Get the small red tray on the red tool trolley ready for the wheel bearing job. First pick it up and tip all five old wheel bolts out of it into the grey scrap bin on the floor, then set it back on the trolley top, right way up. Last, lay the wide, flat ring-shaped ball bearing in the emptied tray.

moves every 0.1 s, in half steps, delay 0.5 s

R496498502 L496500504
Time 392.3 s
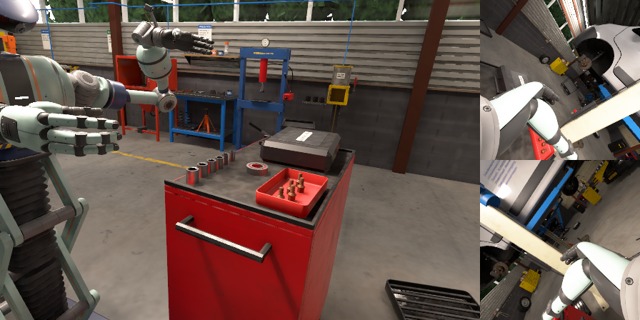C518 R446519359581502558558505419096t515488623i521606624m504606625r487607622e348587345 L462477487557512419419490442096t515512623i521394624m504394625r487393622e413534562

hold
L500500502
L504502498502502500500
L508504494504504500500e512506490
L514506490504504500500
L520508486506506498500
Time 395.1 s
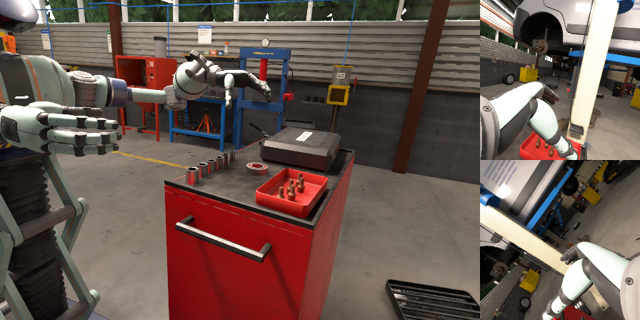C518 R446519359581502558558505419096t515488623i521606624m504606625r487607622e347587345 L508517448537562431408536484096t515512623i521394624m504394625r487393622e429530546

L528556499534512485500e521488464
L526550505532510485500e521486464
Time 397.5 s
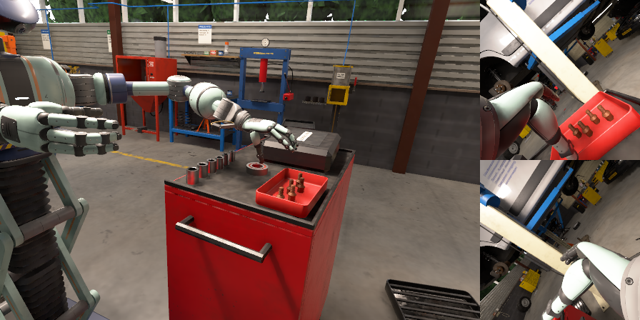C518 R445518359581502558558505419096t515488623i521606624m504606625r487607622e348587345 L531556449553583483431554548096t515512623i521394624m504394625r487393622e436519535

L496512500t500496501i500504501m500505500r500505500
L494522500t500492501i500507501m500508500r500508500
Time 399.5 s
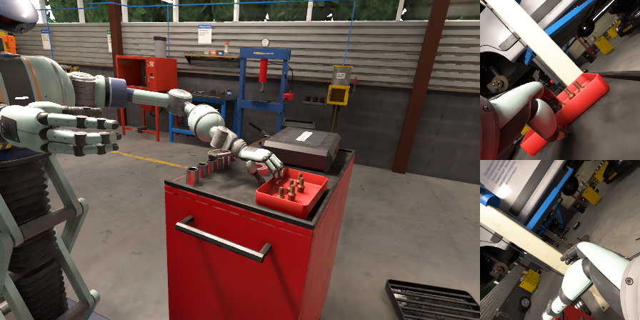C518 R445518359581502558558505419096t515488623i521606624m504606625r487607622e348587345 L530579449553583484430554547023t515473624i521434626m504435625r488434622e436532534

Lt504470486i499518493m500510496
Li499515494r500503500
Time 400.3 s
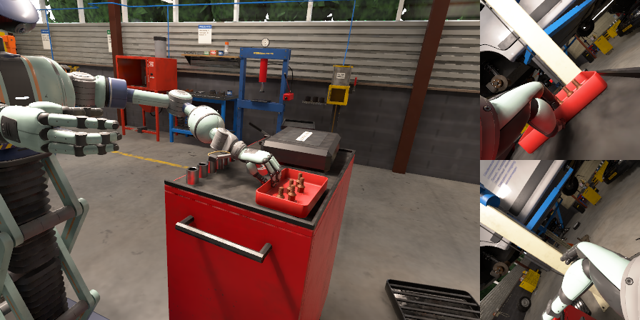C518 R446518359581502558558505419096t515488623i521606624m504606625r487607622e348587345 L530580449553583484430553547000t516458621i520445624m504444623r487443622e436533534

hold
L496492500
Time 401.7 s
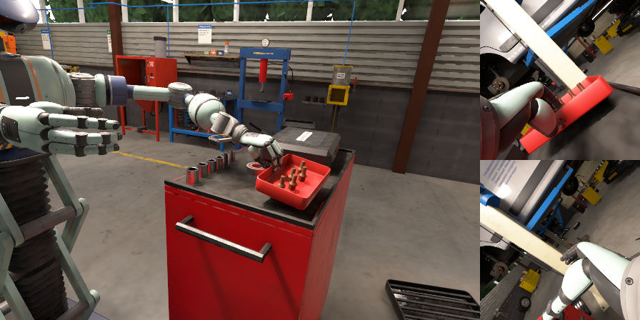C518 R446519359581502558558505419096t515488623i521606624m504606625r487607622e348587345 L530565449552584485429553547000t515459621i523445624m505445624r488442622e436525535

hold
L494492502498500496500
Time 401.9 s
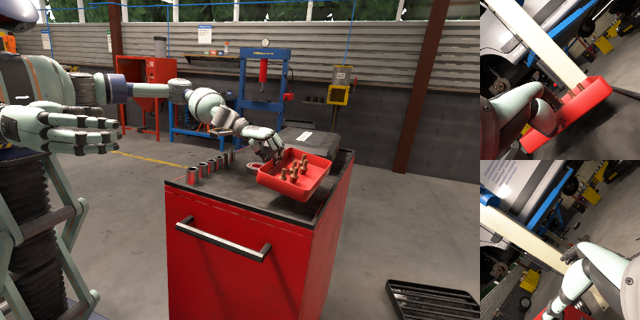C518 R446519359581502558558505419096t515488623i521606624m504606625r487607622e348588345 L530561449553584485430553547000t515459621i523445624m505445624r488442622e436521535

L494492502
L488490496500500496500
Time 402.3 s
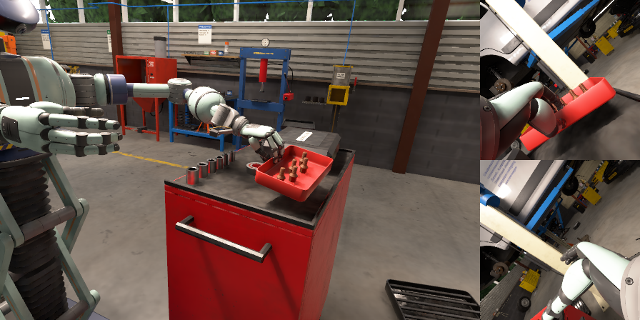C518 R446519359581502558558505419096t515488623i521606624m504606625r487607622e348587345 L530560449553583484430554547000t515460622i526446624m505445624r488442622e436521536

L449472459508502492500
L431464446512504490500i493517491
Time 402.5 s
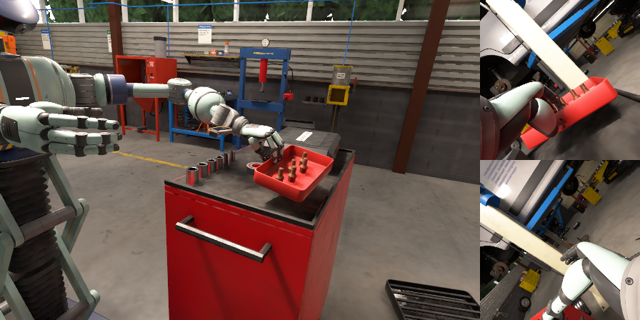C518 R446519359581502558558505419096t515488623i521606624m504606625r487607622e348587345 L530560449553583484430554547000t515460622i526447624m505445624r488442622e436521536

L419458436514504488500e521482452
L416456432514504486500e523474443
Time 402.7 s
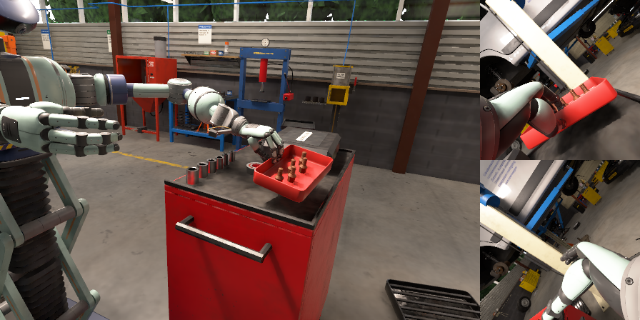C518 R446519359581502558558505419096t515488623i521606624m504606625r487607622e348587345 L528559448554583485430554548000t515460622i526447624m505445624r488442623e436521535

L414456428514504486500t508474487i500514494
L414458428516504486500
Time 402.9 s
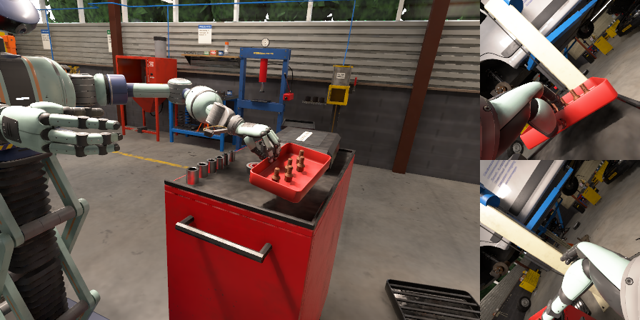C518 R446519359581502558558505419096t515488623i521606624m504606625r487607622e348587345 L524557443555582488432553550000t516461622i528448623m505445624r488441623e437520534

L416460428516504486500
L416468430516506486500i498516492m500506496r500506497e520474420
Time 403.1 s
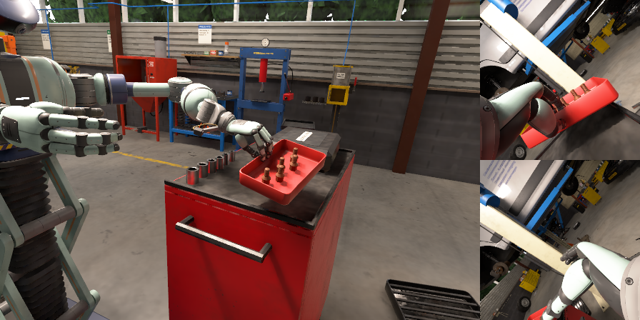C518 R446519359581502558558505419096t515488623i521606624m504606625r487607622e348587345 L516554437558581492434552554000t514460622i520446624m504445624r488442622e438518532

L419484434516506488500
L425508440516504488500
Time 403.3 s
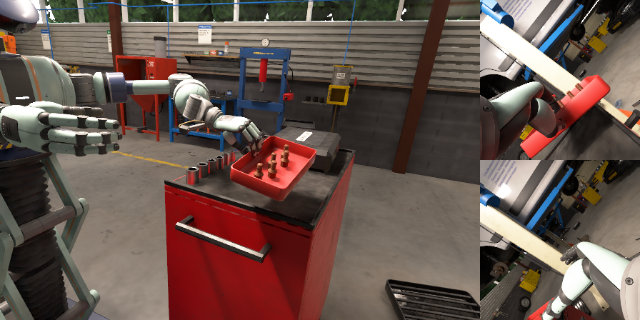C518 R446519359581502558558505419096t515488623i521606624m504606625r487607622e348587345 L509551431560579495437552557000t515460622i518446624m504445624r488444622e438516530

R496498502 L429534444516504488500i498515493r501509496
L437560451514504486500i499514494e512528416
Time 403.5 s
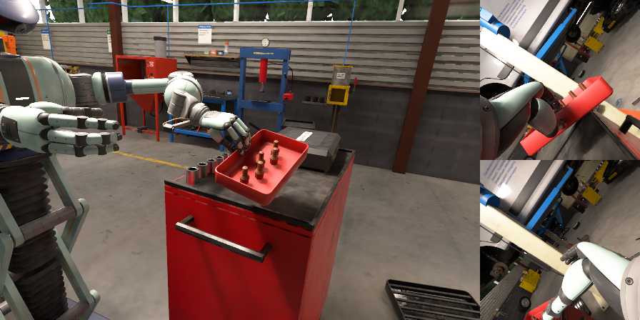C518 R446519359581502558558505419096t515488623i521606624m504606625r487607622e348587345 L501547424564577499439550562000t516461622i522446624m505445624r488443622e440514524

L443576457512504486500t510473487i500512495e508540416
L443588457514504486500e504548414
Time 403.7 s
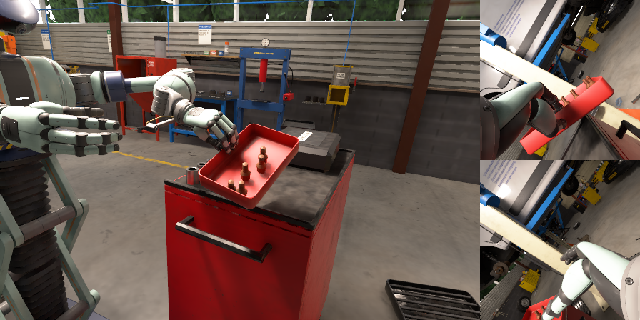C518 R446519359581502558558505419096t515488623i521606624m504606625r487607622e348587345 L491544415567574504444548567001t515461622i521446624m504444624r488441622e443509513

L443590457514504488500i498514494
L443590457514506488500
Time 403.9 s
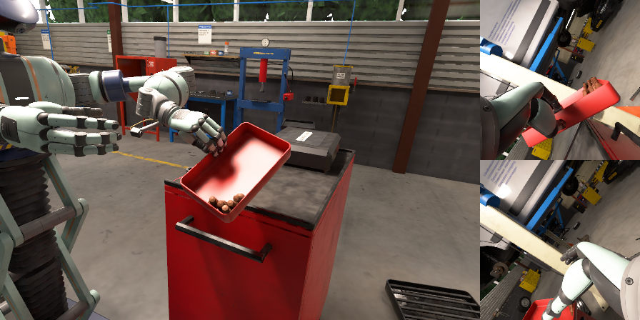C518 R446519359581502558558505419096t515488623i521606624m504606625r487607622e348587345 L485547410569572507446545571001t513461622i521447623m504444624r487439623e444509509

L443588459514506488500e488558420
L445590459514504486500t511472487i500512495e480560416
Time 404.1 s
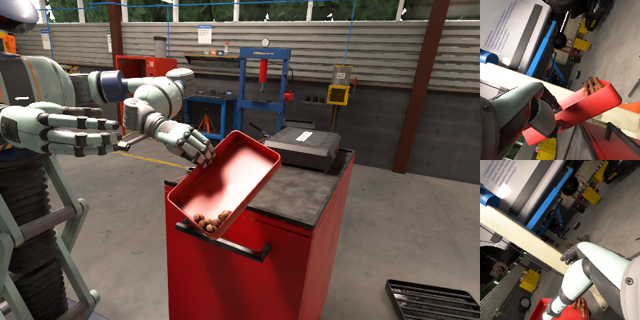C518 R446519359581502558558505419096t515488623i521606624m504606625r487607622e348587345 L480554405572568510449543574001t513461622i521447624m504444624r488439623e445511501

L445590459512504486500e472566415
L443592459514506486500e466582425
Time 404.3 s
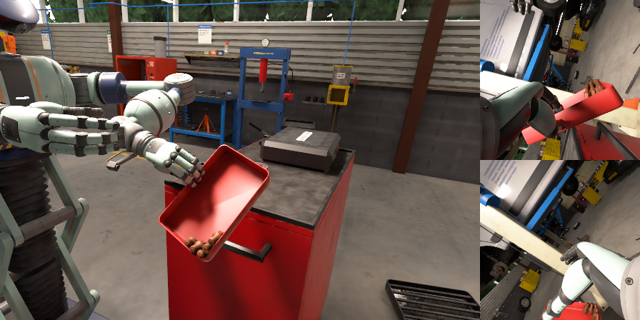C518 R446519359581502558558505419096t515488623i521606624m504606625r487607622e348587345 L474564400575565514451540578001t514461622i522447624m504444624r488439623e445515492

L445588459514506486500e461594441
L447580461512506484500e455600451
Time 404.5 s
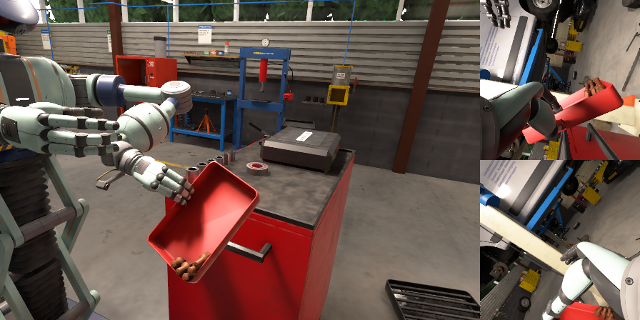C518 R446519359581502558558505419096t515488623i521606624m504606625r487607622e348588345 L469574396577561516454536581001t513461622i520447624m504444624r488439623e445521483

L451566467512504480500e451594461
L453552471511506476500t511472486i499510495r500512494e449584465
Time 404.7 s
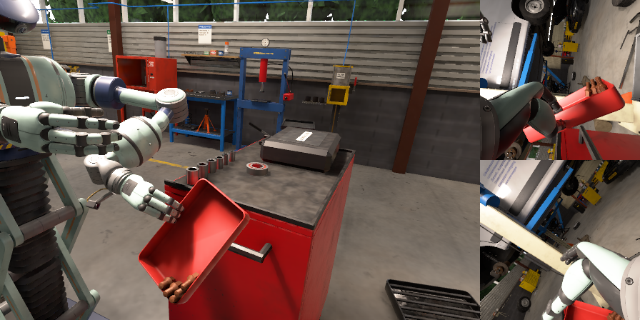C518 R446518359581502558558505419096t515488623i521606624m504606625r487607622e348587345 L464584391580557519457533584001t513462623i520447624m504444624r488439623e443527474

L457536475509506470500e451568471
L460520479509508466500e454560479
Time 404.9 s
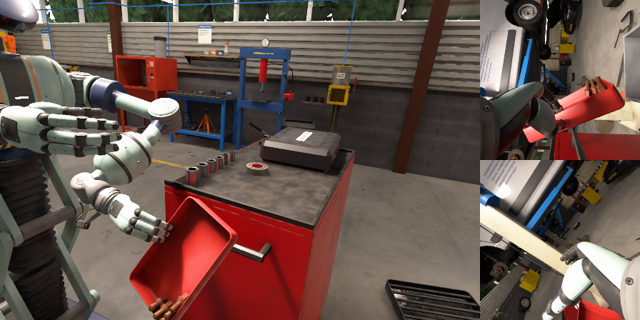C518 R446519359581502558558505419096t515488623i521606624m504606625r487607622e347587345 L459594386583552521460529587001t514462623i521447624m504444624r488438623e439534466

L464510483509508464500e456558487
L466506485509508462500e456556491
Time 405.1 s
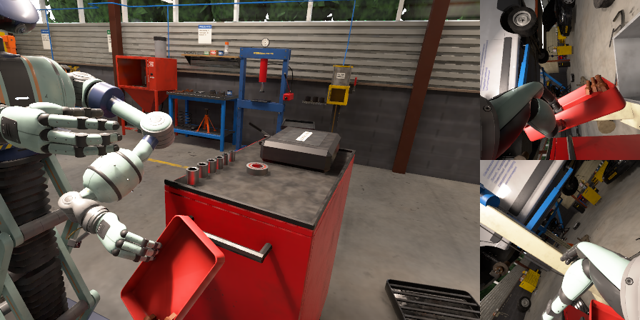C518 R446519359581502558558505419096t515488623i521606624m504606625r487607622e348587345 L453604381587544523464525590001t514462623i521448624m504444624r488438623e432550458

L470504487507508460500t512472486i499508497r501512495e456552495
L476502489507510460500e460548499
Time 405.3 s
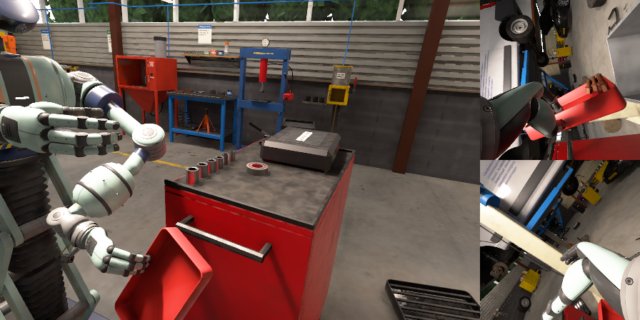C518 R446519359581502558558505419096t515488623i521606624m504606625r487607622e348587345 L450608379590537523467524591001t514462623i521449623m504443624r488437623e429554457

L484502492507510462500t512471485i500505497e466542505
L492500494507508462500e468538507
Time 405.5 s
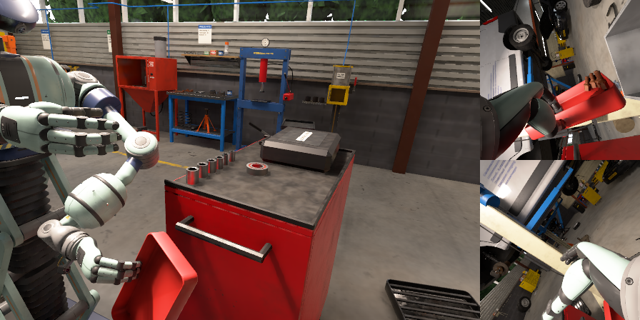C518 R446519359581502558558505419096t515488623i521606624m504606625r487607622e348587345 L446610377594525522472523593000t514461623i521449623m504444624r487438623e425560454

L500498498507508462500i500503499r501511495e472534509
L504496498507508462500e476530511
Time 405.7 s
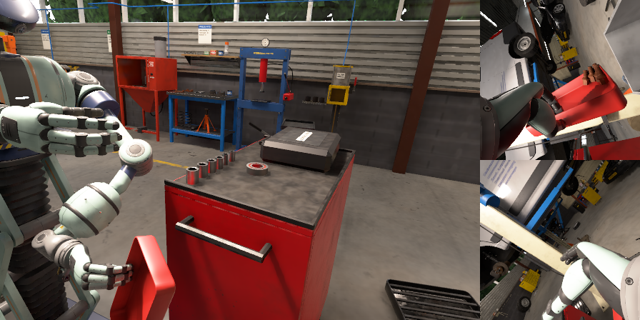C518 R446519359581502558558505419096t515488623i521606624m504606625r487607622e348587345 L443611375598508520479522595000t514462623i520450622m504444624r488437623e418569453

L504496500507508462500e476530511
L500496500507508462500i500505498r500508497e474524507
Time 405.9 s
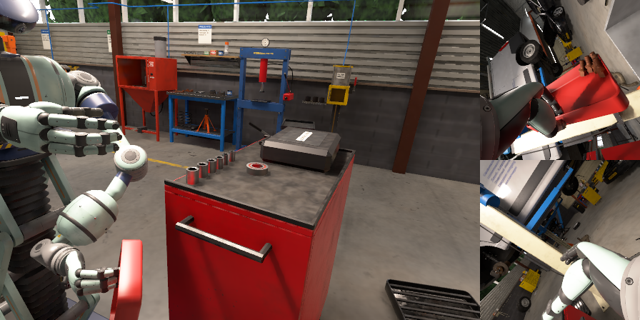C518 R446519359581502558558505419096t515488623i521606624m504606625r487607622e348587345 L442611374598497517484521596000t514462623i520451623m504444624r488438623e416571453

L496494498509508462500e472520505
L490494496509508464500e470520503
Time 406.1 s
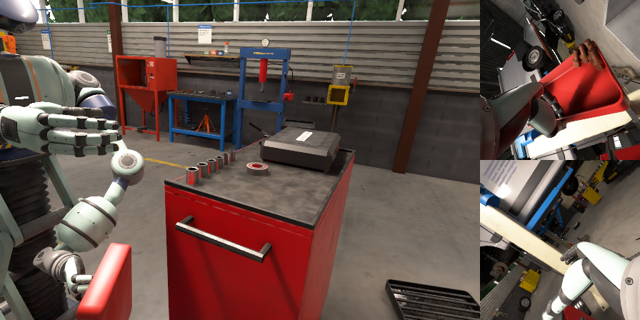C518 R446519359581502558558505419096t515488623i521606624m504606625r487607622e348587345 L441611373598483514489519598000t515462623i521451621m504443624r488438622e413575454

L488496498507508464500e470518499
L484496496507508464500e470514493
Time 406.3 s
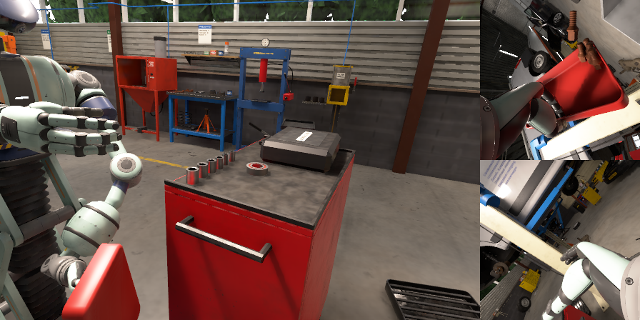C518 R446519359581502558558505419096t515488623i521606624m504606625r487607622e348587345 L442610372595469511494516599000t516462623i520450623m504443624r489439621e410578455

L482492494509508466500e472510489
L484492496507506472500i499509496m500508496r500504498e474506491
